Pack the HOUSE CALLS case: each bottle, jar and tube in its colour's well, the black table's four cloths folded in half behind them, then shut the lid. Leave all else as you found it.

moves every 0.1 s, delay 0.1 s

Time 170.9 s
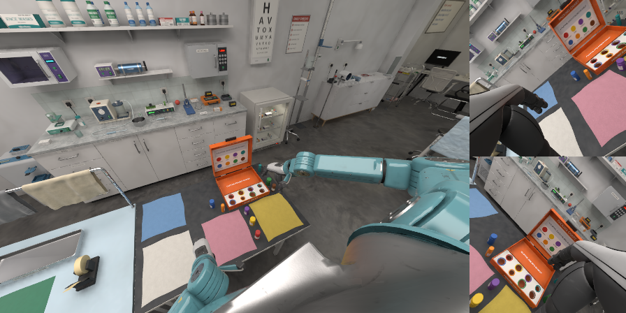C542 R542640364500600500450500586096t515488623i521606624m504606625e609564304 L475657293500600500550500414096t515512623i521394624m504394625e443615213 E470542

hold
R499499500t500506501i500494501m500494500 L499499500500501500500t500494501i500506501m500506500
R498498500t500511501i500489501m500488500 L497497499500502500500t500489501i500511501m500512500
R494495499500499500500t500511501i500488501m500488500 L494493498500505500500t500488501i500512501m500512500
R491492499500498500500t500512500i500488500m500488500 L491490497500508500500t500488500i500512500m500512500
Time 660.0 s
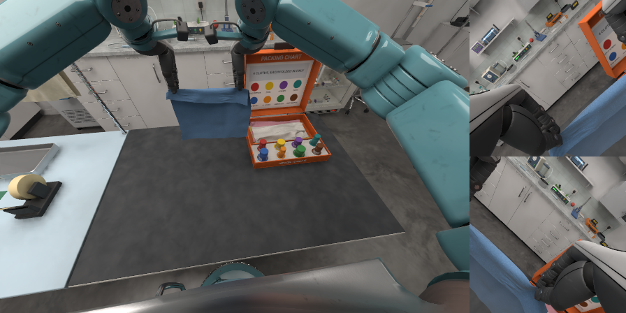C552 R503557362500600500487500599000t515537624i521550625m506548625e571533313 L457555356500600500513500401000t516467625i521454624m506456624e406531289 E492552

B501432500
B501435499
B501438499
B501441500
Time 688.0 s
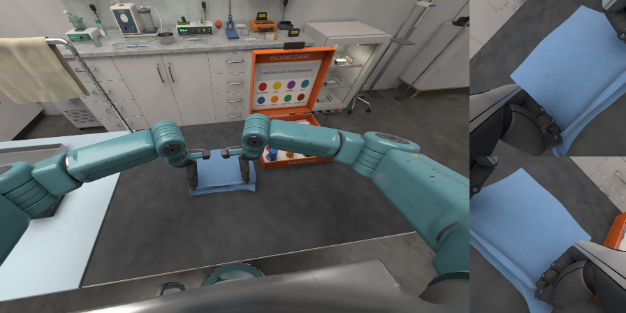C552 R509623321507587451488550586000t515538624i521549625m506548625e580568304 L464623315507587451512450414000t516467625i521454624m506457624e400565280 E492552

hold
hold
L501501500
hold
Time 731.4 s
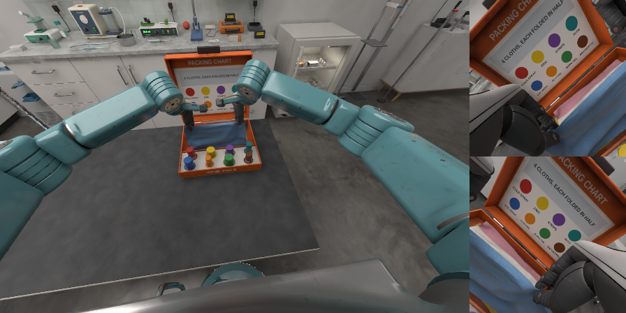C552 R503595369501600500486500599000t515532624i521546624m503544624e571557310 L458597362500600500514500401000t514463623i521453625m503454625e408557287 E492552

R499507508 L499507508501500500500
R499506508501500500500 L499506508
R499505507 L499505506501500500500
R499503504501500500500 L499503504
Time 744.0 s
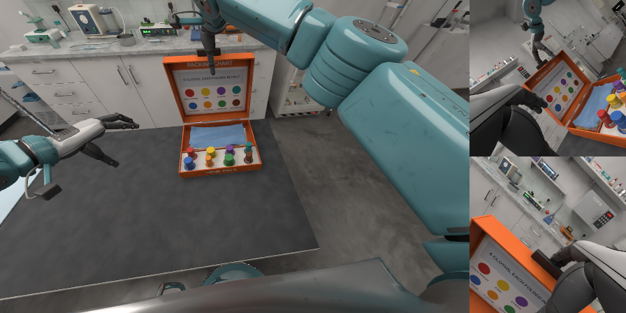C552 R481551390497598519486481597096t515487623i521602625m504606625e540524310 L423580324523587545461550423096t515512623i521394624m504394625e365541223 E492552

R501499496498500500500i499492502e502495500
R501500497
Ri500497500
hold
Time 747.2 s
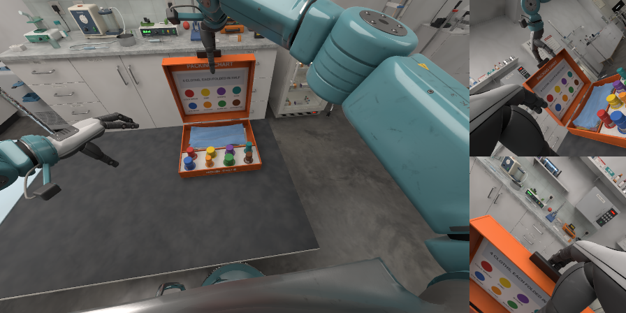C552 R481550388497599516486484598091t515495624i521602625m504602625e540522310 L423579323523587545461550423096t515512623i521394624m504394625e365541223 E492552

Rt500507500i500494500m500494500
Ri500495500m500494500
Rt500505500i500496500m500495500
Rt500506500i500495500m500495500
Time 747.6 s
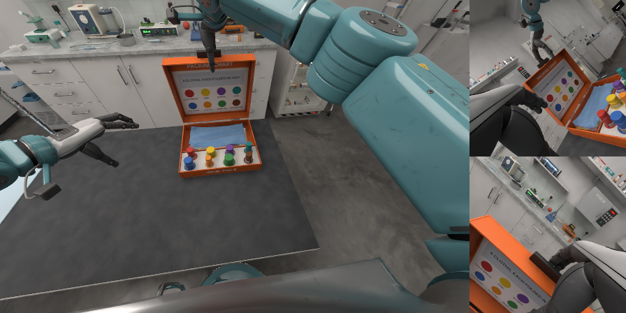C552 R481550388497599516486484598076t516503624i521595625m504595625e540522310 L423579323523587545461550423096t515512623i521394624m504394625e365541223 E492552

Rt500506500i501500500m500499500
Ri500501500
Rt500504500m500501500
Rt500504500
Rt500504500
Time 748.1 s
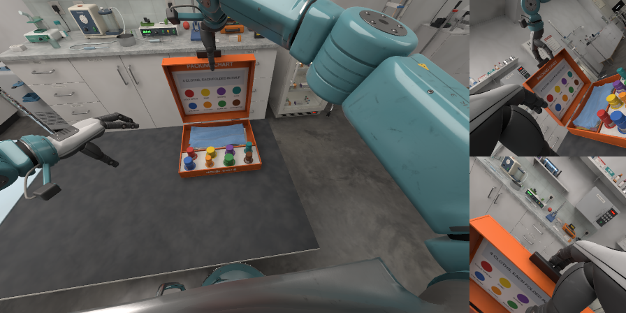C552 R481550388497599516486484598069t516510624i521594625m504594625e540522310 L423579323523587545461550423096t515512623i521394624m504394625e365541223 E492552

Rt500503500
Rt500503500
Rt500503500
hold
Rt499502500
Rt499502500
Rt500502500
Rt500502500
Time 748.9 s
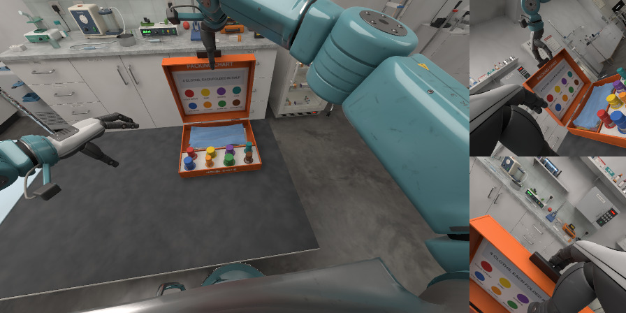C552 R481550388497599516486484598062t515517624i521594625m504594625e540522310 L423579323523587545461550423096t515512623i521394624m504394625e365541223 E492552

Rt500502500
hold
Rt500502500
Rt500500499i500497500m500498500
Rt500504499i500494500m500497500
Rt500507499i500492501m500495500
hold
Rt500506499i500493500m500496500
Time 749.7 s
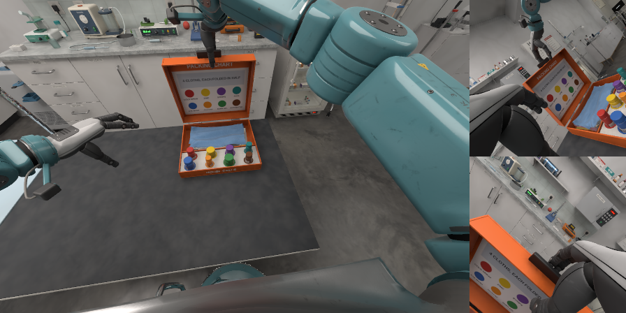C552 R481550388497599516486484598052t515523623i521590626m504591625e540522310 L423579323523587545461550423096t515512623i521394624m504394625e365541222 E492552

Rt500505500i500494500m500496500
Rt500504500i500494500m500496500
Rt500504500i500494500m500496500
Rt500504499i500494500m500496500
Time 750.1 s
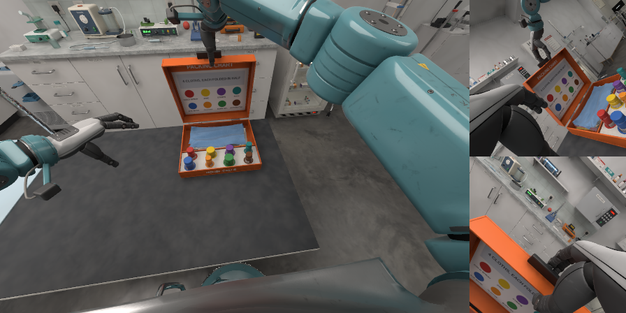C552 R481550388497599516486484598042t515529623i521586626m504587625e540522310 L423579323523587545461550423096t515512623i521394624m504394625e365541223 E492552

Rt500504499i500494500m500496500
Ri500494500m500496500
Rt500503500m500496500
Ri500495499
Rt500503500i500495499m500496500
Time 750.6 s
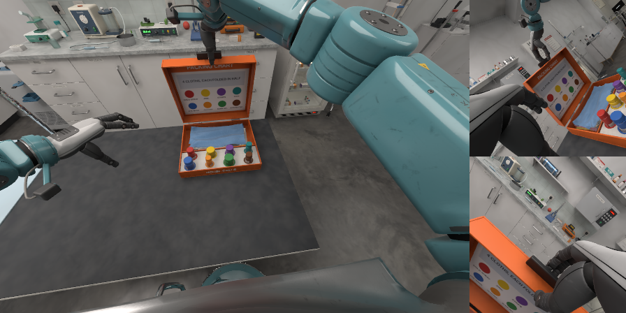C552 R481550388497599516486484598033t516534622i521581626m504582625e540522310 L423579323523587545461550423096t515512623i521394624m504394625e365541223 E492552

Ri500495499
hold
R500501500499500500500
Rt500497501i500499500m500501500
Rm500501500
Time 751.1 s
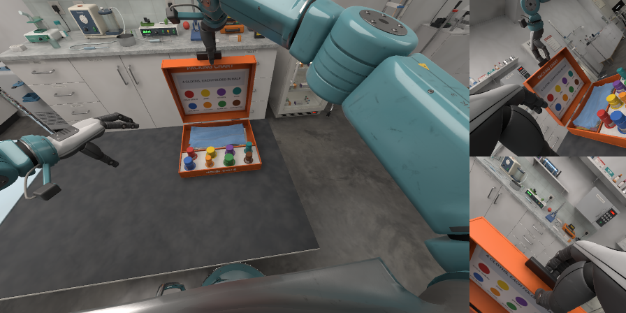C552 R481549388497599516486484598028t516536622i521578625m504579625e540522310 L423579323523587545461550423096t515512623i521394624m504394625e365541223 E492552

hold
hold
Ri500499500
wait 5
R500501500
hold
hold
R500500500
hold
hold
hold
hold
R500499500
R500499500501500500500
Rt500502499i500497500m500498500
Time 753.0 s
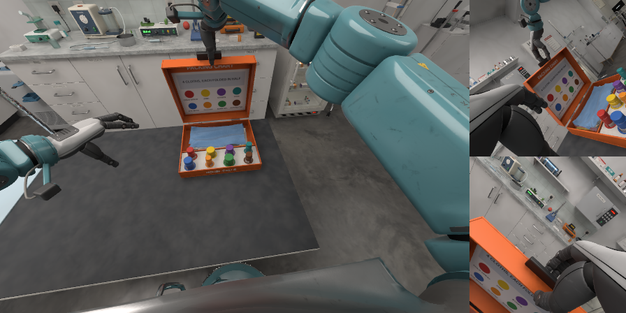C552 R481549388497599515486485598031t516533623i521579625m504580625e540522310 L423579323523587545461550423096t515512623i521394624m504394625e365541223 E492552

Rt500503499i500497500m500497500
R500499501t500504499i500496500
Rt500504499i500496500m500498500
Rt500504499i500496499m500498500
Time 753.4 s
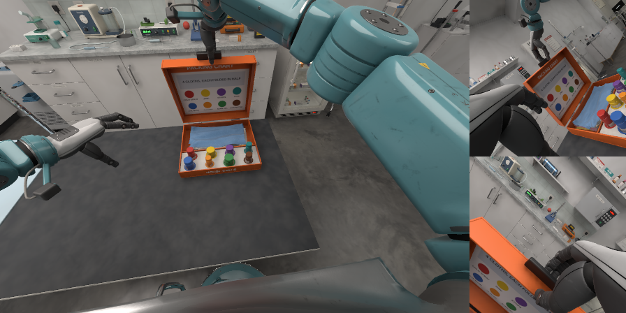C552 R481549388497599516486484598027t516536622i521577625m504578625e540522310 L423579323523587545461550423096t515512623i521394624m504394625e365541223 E492552

R500499499i500496500m500498500
Rt500502500m500498500
Ri500496500m500498500
R500499500t500502500i500495499m500498500
Rt500502500m500497500
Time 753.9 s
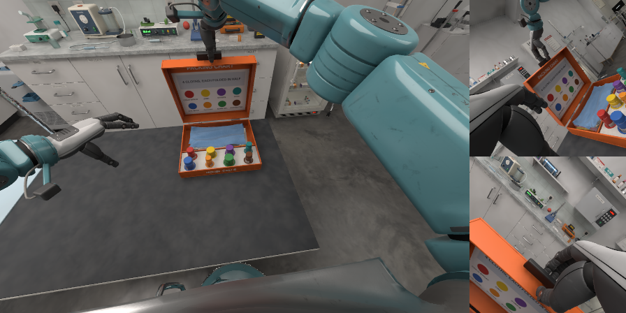C552 R481549388497599516486484598020t516540622i521574625m504575625e540521310 L423579323523587545461550423096t515512623i521394624m504394625e365541223 E492552

R500498500t500502500
Rt500502500i499496500m500498500
Rm500498500
Rt500502499i500496499
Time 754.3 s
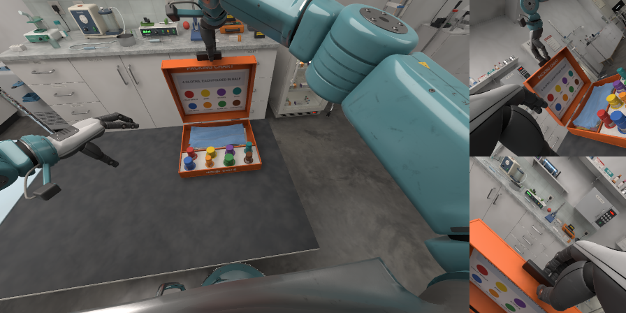C552 R481548388497599516486484598015t516543622i521572625m504573625e540521310 L423579323523587545461550423096t515512623i521394624m504394625e365541223 E492552

Rt500502500i500495499m500497500
Rt500502500m500498499
hold
Rt500502500i500496500m500498500
Ri500496499m500498500
Ri500496499
Rt500502499i500496499m500498499
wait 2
Rm500499500
hold
R500499499501500500500
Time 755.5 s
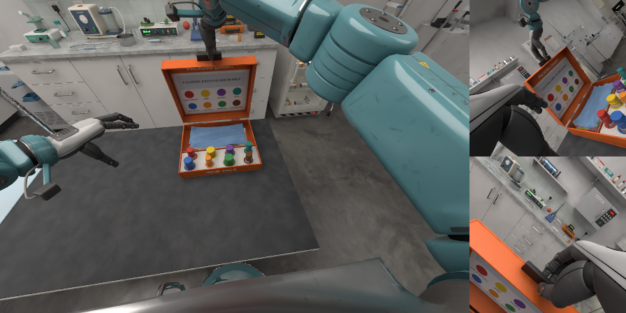C552 R481548388497599516486484598008t516546621i521568625m504569624e540521309 L423579323523587545461550423096t515512623i521394624m504394625e365541222 E492552

R500500497
R501500495502500500500t500501500
R501501491503500500500
R502502487505500500500
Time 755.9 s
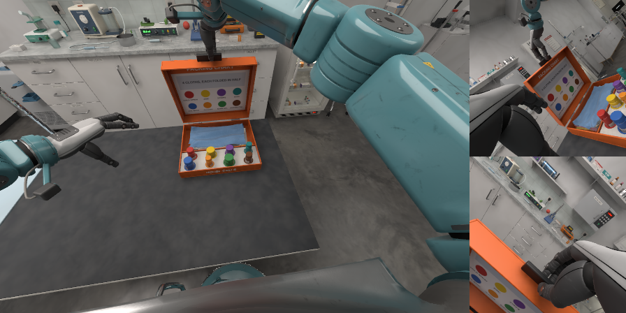C552 R481549387497598519486481597008t516546622i521568625m504569624e542522310 L423579323523587545461550423096t515512623i521394624m504394625e365541222 E492552

R503503483506500500500t500502499
R503504480507499501500
R503505478507499501500
R503506478508500501500
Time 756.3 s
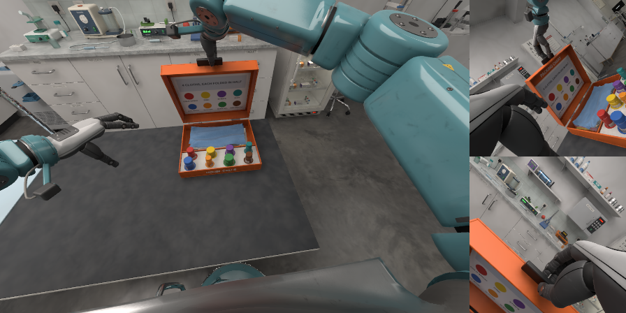C552 R482550380497596528486472595008t516546621i521568625m504569624e552523312 L423579323523587545461550423096t515512623i521394624m504394625e365541222 E492552

R503507478508500501500e518501501
R503508479507500502500
R504508480507500501500
R503509480507500501500
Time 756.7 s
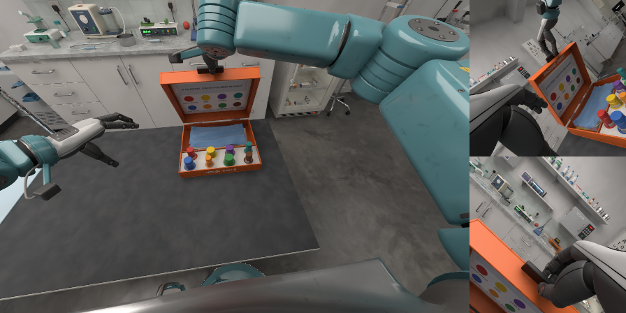C552 R483553372494592539487460591008t516546621i521568625m504569624e560524313 L423579323523587545461550423096t515512623i521394624m504394625e365541223 E492552

R503510480507500501500
R503510481507500501500
R503511482507500501500
R503512482508500501500e504505500
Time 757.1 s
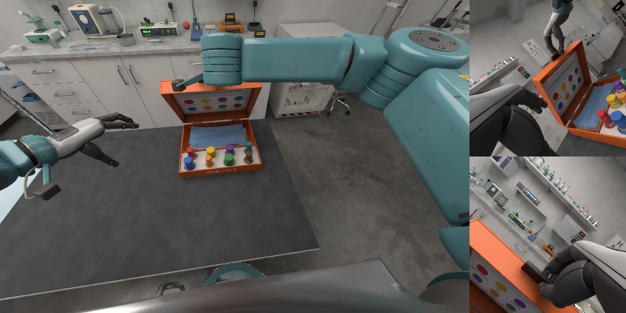C552 R484556364493587549487450586008t516546621i521568625m504569624e564527313 L423579323523587545461550423096t515512623i521394624m504394625e365541223 E492552

R503512482508500501500
R503513482507500501500t500501500
R503514483507500501500
R503514483507501500500
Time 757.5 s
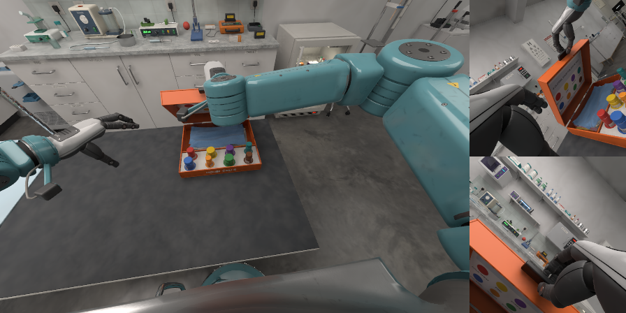C552 R485561356491580559488440579008t516546622i521568625m504569624e566531313 L423580324523587545461550423096t515512623i521394624m504394625e365541223 E492552

R503515483508501500500
R503516484508500501500t500502499
R503516485507500501500e496510501
R503516485507500501500e494508501
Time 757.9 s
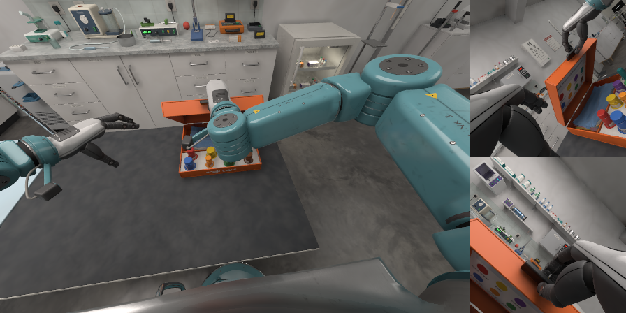C552 R486567350490573568489431572008t517546622i521568625m504569624e565536314 L423580324523587545461550423096t515512623i521394624m504394625e365541223 E492552

R503516486508500501500 L500500500
R502516487507500501500
R502515489506501500500
R502512492505501500500
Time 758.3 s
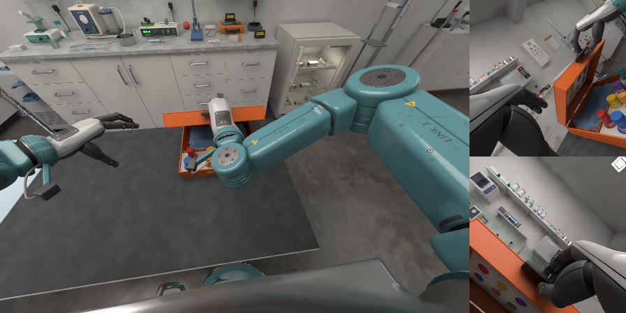C552 R487573344489565575490424564008t517546622i521568625m504569624e562540314 L423579323523587545461550423096t515512623i521394624m504394625e365541223 E492552

R501508496503500500500
R501505498
hold
R501501501500500500500
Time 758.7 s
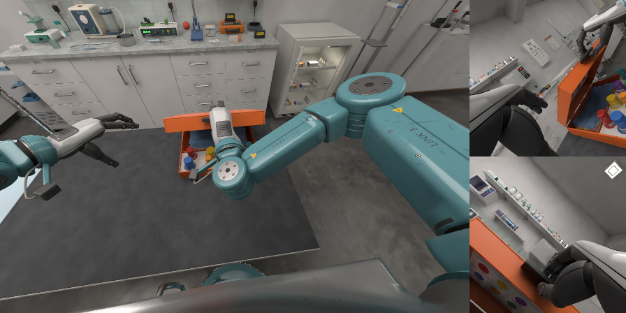C552 R488575342489561578491421561007t517546621i521568625m504569624e560543314 L423579323523587545461550423096t515512623i521394624m504394625e365541223 E492552

hold
hold
hold
Rt499502499
hold
hold
hold
hold
hold
hold
hold
Rm500499500
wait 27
Rt498503500
hold
Rt499503499
Rt500504499i500497500m500498500
hold
hold
R500502500t500505498i499496499
R500503498501501500500m500498499
R500506496501501501500
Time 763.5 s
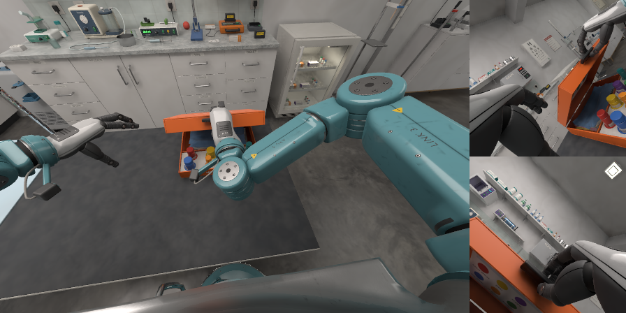C552 R488576342489561578491421560007t516546623i521567625m504568625e560543314 L423579323523587545461550423096t515512623i521394624m504394625e365541223 E492552

R500509494501501501500
R501512492502500501500
R501515491504500500500e499521497
R502517490504500500500e501528495
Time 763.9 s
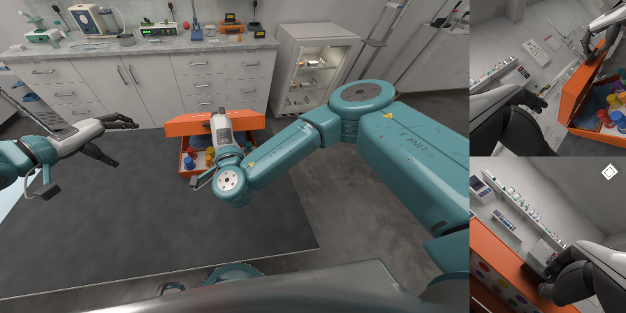C552 R488579339489559580492419559007t515545622i521567625m504568624e558547313 L423579323523587545461550423096t515512623i521394624m504394625e365541223 E492552

R502517490503500501500e502529494
R501517491503500501500e502527493
R501517491504500500500e502527492
R501518491503500500500e502527491
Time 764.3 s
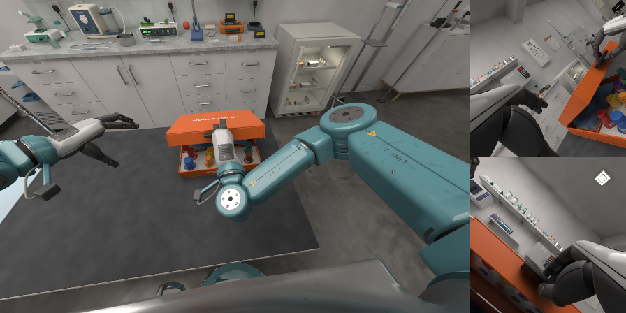C552 R488585335488555583493416554007t515545623i521567625m504567624e559558311 L423579323523587545461550423096t515512623i521394624m504394625e365541223 E492552

R501518492502500500500e503526490
R501517493502500500500e504525489
R501517493t501507498m500498500e505524488
R501518493501500500500e505523487
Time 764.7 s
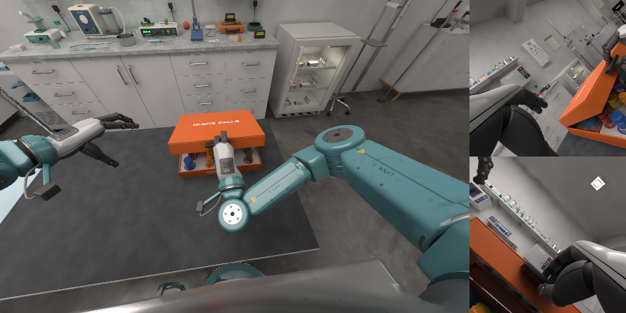C552 R489593331488551585493414550007t515544623i521567625m504567624e560569307 L423579323523587545461550423096t515512623i521394624m504394625e365541223 E492552

R501518494501500500500e505523487
R501518494501500500500e505522486
R501518495501500500500e505521485
R501518495501500500500t502509496i500497500m500499500e505520485
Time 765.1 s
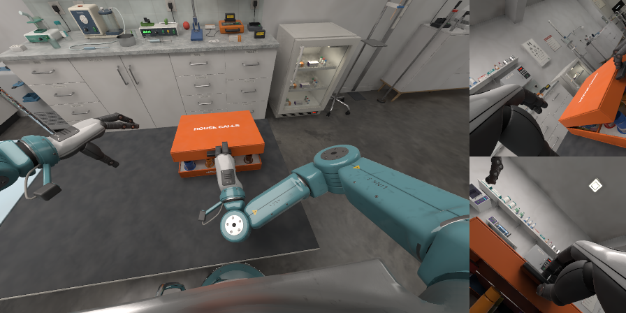C552 R489600328488549586493413548008t515544624i521567625m504567625e562579301 L423580323523587545461550423096t515512623i521394624m504394625e365541223 E492552

R501518496501500500500e505520485
R501516497e504516487
R501513498500500500500e502512489
R500509499e502509491
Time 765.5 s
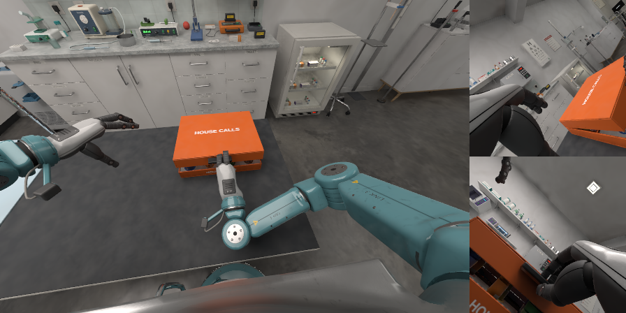C552 R490607326488547587493412546009t516543623i521568625m504567625e564587295 L423579323523587545461550423096t515512623i521394624m504394625e365541223 E492552

R500506500e502507493
hold
hold
hold
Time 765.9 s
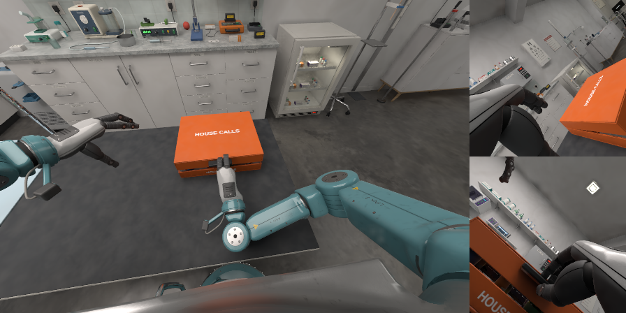C552 R490609326487546588493411546010t516543623i521568625m504567625e565590292 L423579323523587545461550423096t515512623i521394624m504394625e365541223 E492552

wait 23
R500501501e501504496
R500502501e503506494
R500504500e503506493
R501505500499501500500e502506493
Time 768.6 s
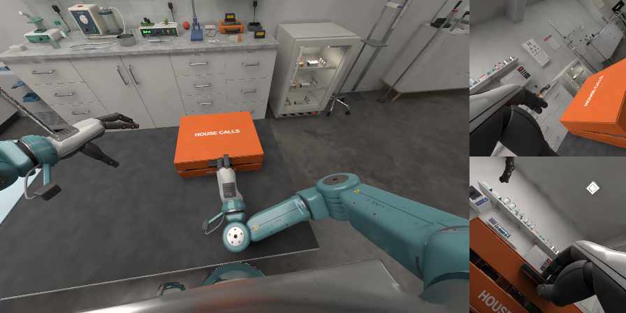C552 R490610326487546588493411546010t516543624i521568625m504567625e566591291 L423579323523587545461550423096t515512623i521394624m504394625e365541223 E492552

R501505499e502506493
R501506499e502507493
R500506499t500510496m500497499e502506492
R500506499e502506492
